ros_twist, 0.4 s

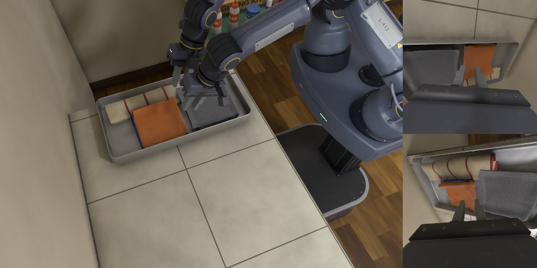R 563 -177 131, 38 14 -92, -93 0 -38, 22. L 564 -83 131, 37 -14 -92, 93 -1 38, 22. Base. Camera 730 455 874, -18 -50 -85, -93 36 -1

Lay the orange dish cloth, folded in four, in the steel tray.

right_twist: {linear: {x: -0.043, y: 0.001, z: 0.108}, angular: {x: -0.02, y: 0.15, z: 0.00}}
right_gripper: {position: 0.062}
left_twist: {linear: {x: -0.043, y: 0.051, z: 0.109}, angular: {x: 0.02, y: 0.13, z: 0.02}}
left_gripper: {position: 0.063}
cmd_vel: {linear: {x: 0.000, y: 0.000}, angular: {z: 0.000}}
